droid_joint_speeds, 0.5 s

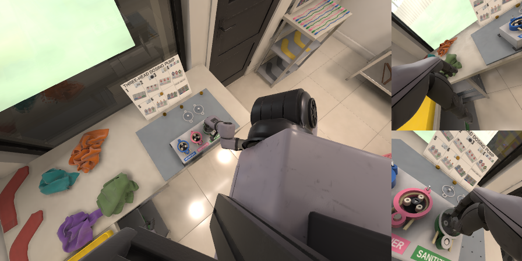R joints -48 6 117 -31 -43 60, 192 -352 918, 1 -2 -100, 81 -59 2, 7, tips 15 35 124, 21 57 125, 5 57 125, -12 43 56, -28 40 51. L joints -39 2 143 13 -69 -19, 250 240 1022, 0 0 -100, -94 34 0, 96, tips 15 12 123, 26 -105 124, 5 -106 125, -16 -106 122, -40 -102 103. Torso joints 647. Base. Camera 177 -49 1732, 10 -30 -95, -94 -33 0

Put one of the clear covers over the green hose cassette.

[0.01, 0.01, -0.02, 0.02, 0.01, 0.00, 1.00, 0.000, 0.000, 0.000, 0.000, 0.000, 0.000, 0.000, 0.000, 0.000, 0.000, 0.000, 0.000, 0.000, 0.000, 0.000, 0.00, 0.00, 0.00, 0.00, 0.00, 0.00, 0.00, 0.000, 0.000, 0.000, 0.000, 0.000, 0.000, 0.000, 0.000, 0.000, 0.000, 0.000, 0.000, 0.000, 0.000, 0.000, 0.000, 0.000, 0.000, 0.000]
